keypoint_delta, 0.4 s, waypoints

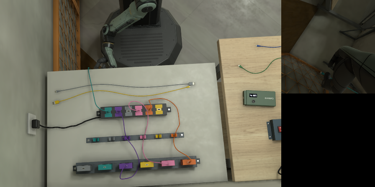R -231 1728 456, -66 20 -72, 74 2 -68, 9, tips 23 36 129, 23 77 131, 8 53 89, -13 48 80. Base. Camera 2269, 0 98 20, 100 0 0

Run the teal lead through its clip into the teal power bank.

R496493499497488500504486494t500500500i500500500m500500500r500500500 B500500500
